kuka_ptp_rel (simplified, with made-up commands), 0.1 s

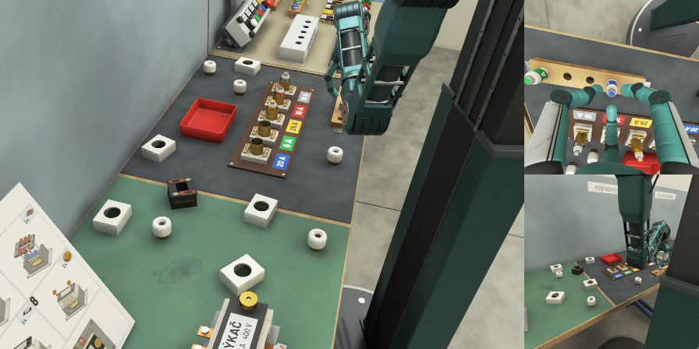R joints 90 14 108 -24 -88 -148, 32 -410 71, 0 0 -100, 63 78 0, 32, tips 0 -24 153, 21 12 153, -21 12 152. Torso joints 667. Base. Camera 423 771 749, -12 -77 -62, -99 10 8

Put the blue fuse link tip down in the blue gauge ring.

PTP_REL {A1 -0.05, A2 -0.33, A3 -0.89, A4 -0.07, A5 1.10, A6 0.53}
GRIP(32.3)
